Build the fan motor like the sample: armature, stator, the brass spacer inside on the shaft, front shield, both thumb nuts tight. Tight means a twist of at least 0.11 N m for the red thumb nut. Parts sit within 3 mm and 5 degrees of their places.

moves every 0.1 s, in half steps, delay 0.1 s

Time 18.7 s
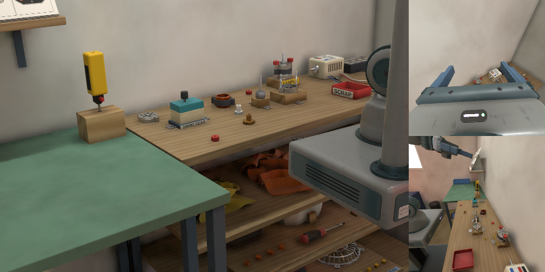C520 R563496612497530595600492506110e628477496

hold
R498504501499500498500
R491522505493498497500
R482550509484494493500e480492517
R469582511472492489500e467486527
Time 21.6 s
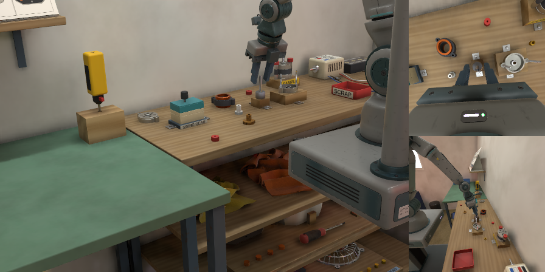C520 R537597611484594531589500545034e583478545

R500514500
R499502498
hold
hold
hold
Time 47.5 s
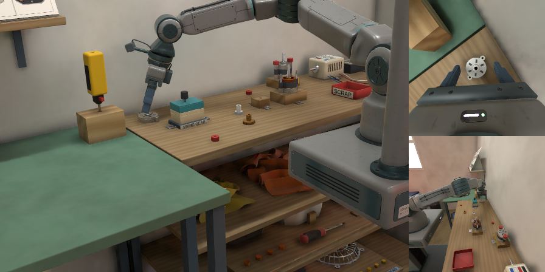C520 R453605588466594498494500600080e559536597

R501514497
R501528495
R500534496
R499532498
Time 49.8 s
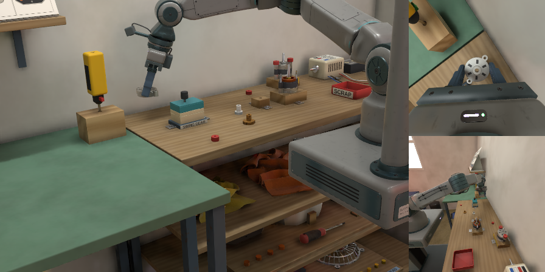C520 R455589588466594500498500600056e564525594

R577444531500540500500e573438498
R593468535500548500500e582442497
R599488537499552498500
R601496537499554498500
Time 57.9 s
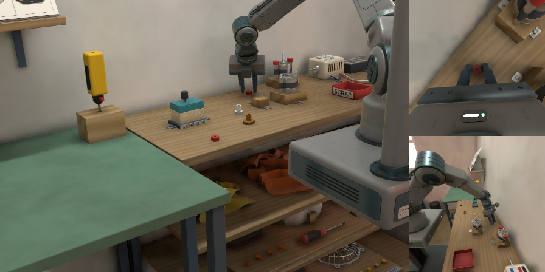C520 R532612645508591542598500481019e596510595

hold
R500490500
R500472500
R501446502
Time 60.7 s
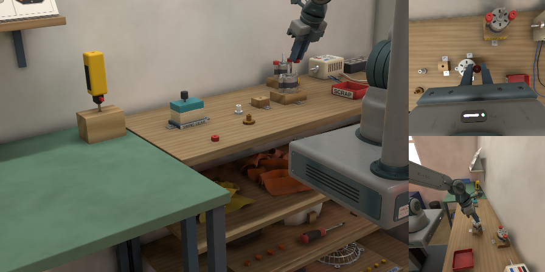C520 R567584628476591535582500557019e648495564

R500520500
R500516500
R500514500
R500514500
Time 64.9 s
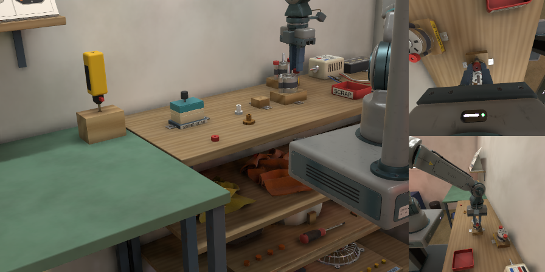C520 R567591627500600500532500405019e619489571

R500504500499612498500
R500504500500612500500
R500506500500612500500
R500506500499612498500e471492490
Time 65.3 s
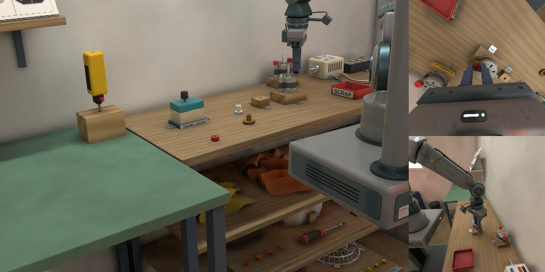C520 R567591627500600500451500413019e611485568

R499506498499612498500
R499506498500612500500
R499506498500612500500
R499506498498612501500
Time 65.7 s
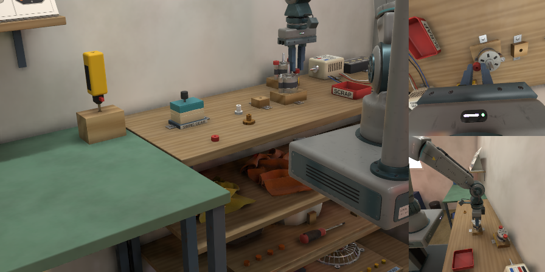C520 R567591627500600501402500478019e605483565

R499506498498612501500
R499506498499612498500e479498496
R499506498499612498500
R499506498498612501500
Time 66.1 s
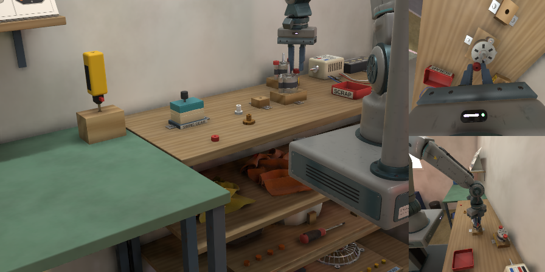C520 R567591627500600500419500558019e600482563

R499506498500612500500
R499506498499612498500
R499506498499612498500
R499506498500612500500
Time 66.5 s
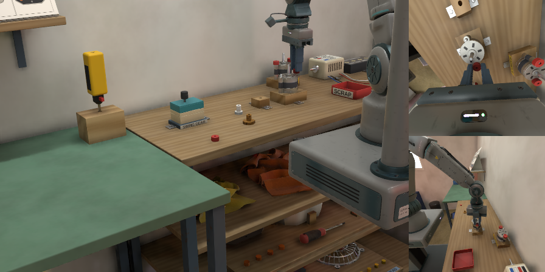C520 R567591627500600501489500599019e595482561

R499506498500612500500e485500498
R499506498498612501500
R499506498500608500500
R499506498499594498500
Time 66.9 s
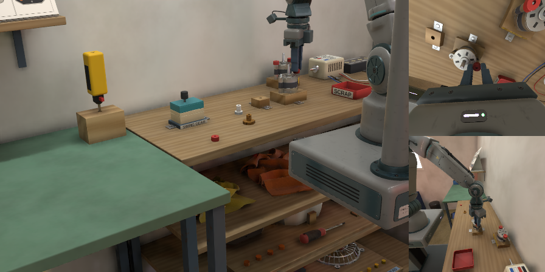C520 R567591627500600501566500575019e591481559

R499506498497572499500
R499506498500540500500
R499506498500514500500
hold
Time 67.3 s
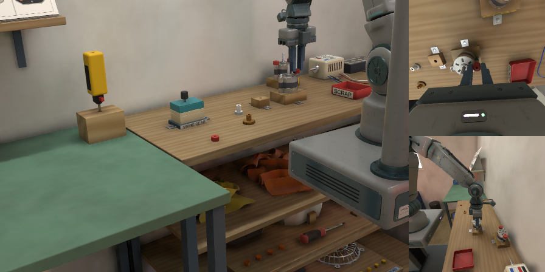C520 R567591627500600501588500548019e589481559

hold
R500504500497498499510
R500500500497494499507
R500498500500470500500
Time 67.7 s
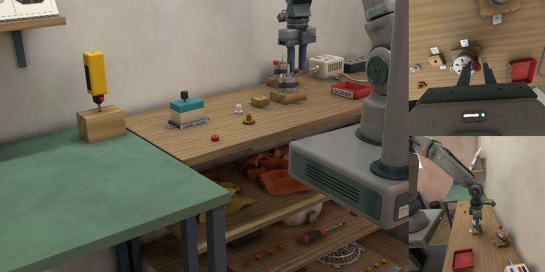C520 R567591627500600500587500549029e589482559

R499498498501440502500
R500500500500412500500
R500500500500392500500
R500500500500384500500e527502510
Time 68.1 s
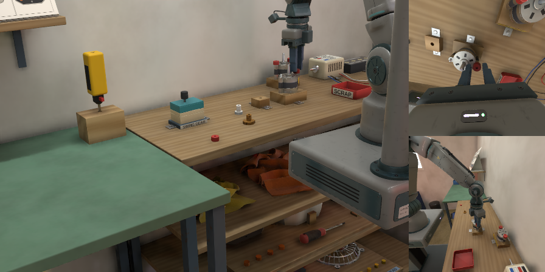C520 R567591627500600500543500590026e592481560

R500500500500382500500
R500500500498382501500
R499500498498382501500
R500500500501382502500
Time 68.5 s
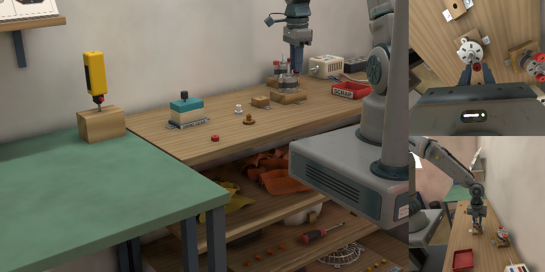C520 R567591627500600500457500590026e597482562

R500502500501382502500
R500502500500382500500e526504512
R500500500500384500500
R501500502500384500500
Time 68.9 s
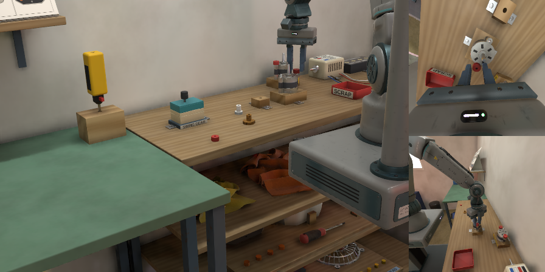C520 R567591627500600500403500524026e602482564

R500500500500382500500
R500500500500382500500
R500500500500382500500e533510515
R500500500500382500500
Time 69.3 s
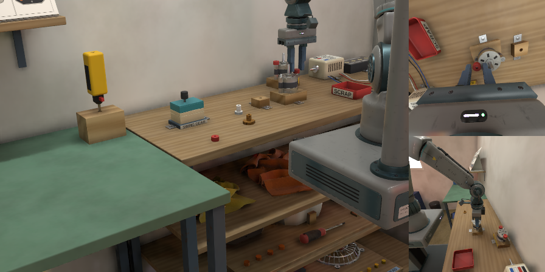C520 R567592627500600500420500440026e608484566

R500500500500384500500
R499500498500384500500
R500500500500382500500e537516520
R502500499500382500500
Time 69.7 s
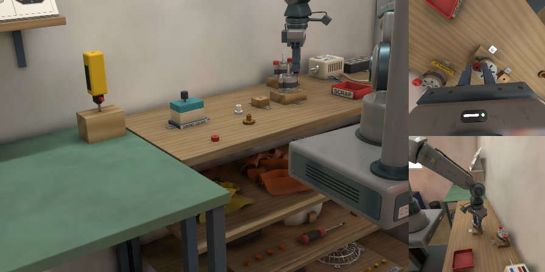C520 R567592627500600500496500400026e615487570

R501500502500382500500
R500500500500382500500
R500500500500384500500e543528525
R500500500500384500500
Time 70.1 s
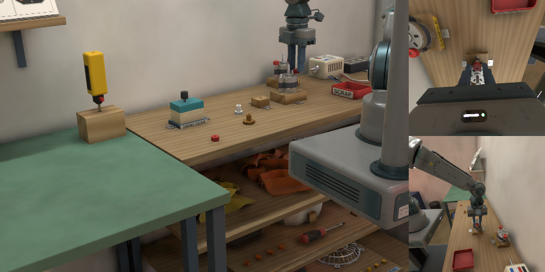C520 R567592627500600500574500433026e624491574

R500502500500382500500
R500502500500382500500
R500500500500386500500
R500500500500402500500
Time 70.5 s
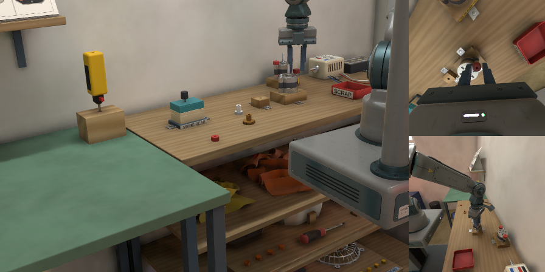C520 R567592627500600500599500514026e633499579

R500500500500424500500e528532520
R500500500500458500500
hold
hold
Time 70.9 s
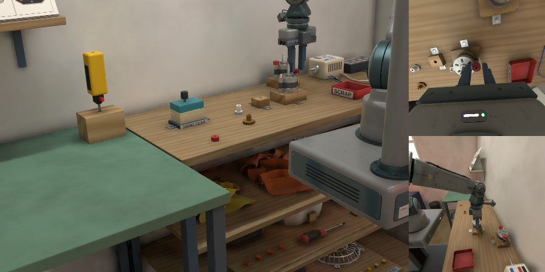C520 R567592627500600500587500548026e636503582

R499500498500500500497
R500500500
R500500500498500501477
hold
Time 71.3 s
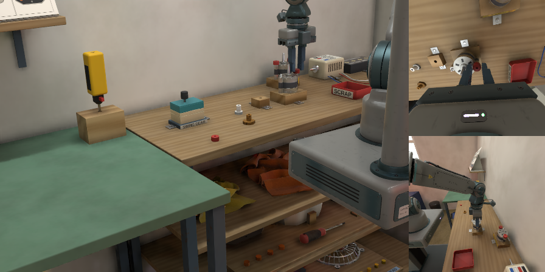C520 R567592627500600500587500549019e637503582

R500500500500506500500
R500500500500528500500
R500500500500556500500
R500500500500584500500
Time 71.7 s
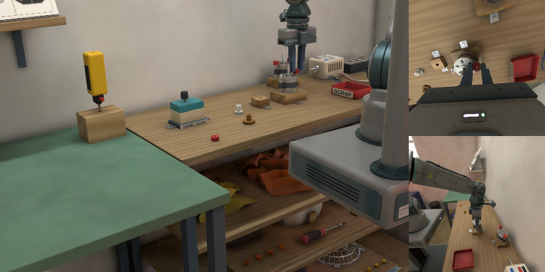C520 R567592627500600500596500529019e634501581

R500500500500602500500
R500500500500610500500
R500500500500612500500
R500500500500612500500e463474478
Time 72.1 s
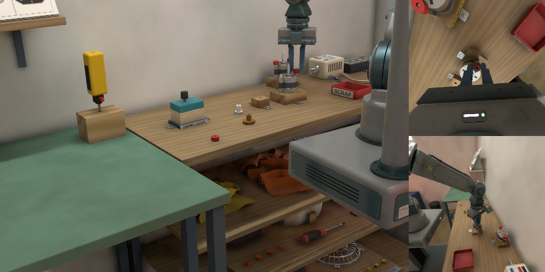C520 R567592627500600500587500451019e626493575

R500500500500610500500
R500500500499610498500
R500500500499612498500
R500500500499612498500
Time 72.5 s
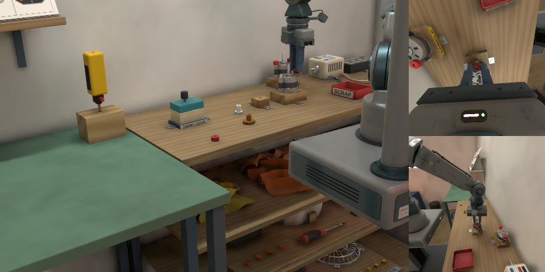C520 R567592627500600500522500402019e617488571

R500500500499612498500e468486486
R500500500500612500500
R500500500500612500500
R500500500500610500500
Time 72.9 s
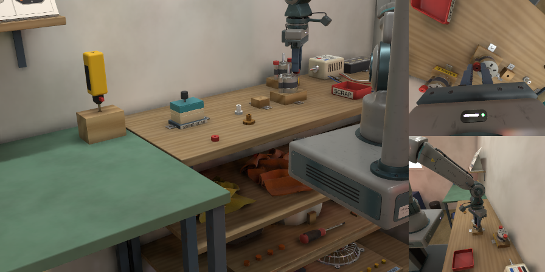C520 R567592627500600500442500419019e610485567

R500500500499610498500
R500500500499612498500
R500500500500612500500e479494492
R500500500500612500500
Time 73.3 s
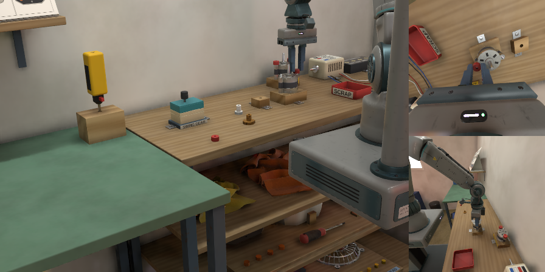C520 R567592627500600500401500489019e604483565

R500500500500612500500
R500500500500612500500
R500500500499610498500
R500500500499610498500
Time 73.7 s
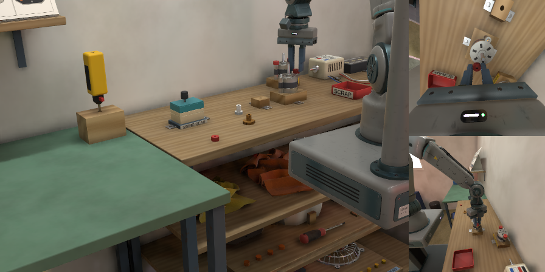C520 R567592627500600500425500566019e599482563

R500500500499612498500e483500494
R500500500499612498500
R500500500499612498500
R500500500499612498500
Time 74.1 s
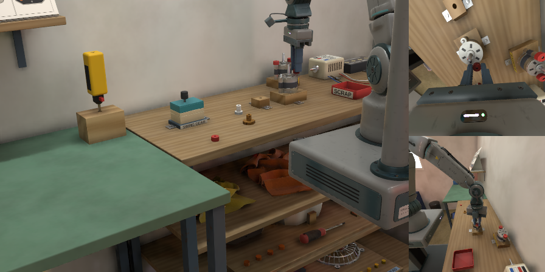C520 R567592627500600500500500600019e594482561

R500500500499612498500
R500500500500612500500
R500500500500608500500e487500494
R500500500500592500500
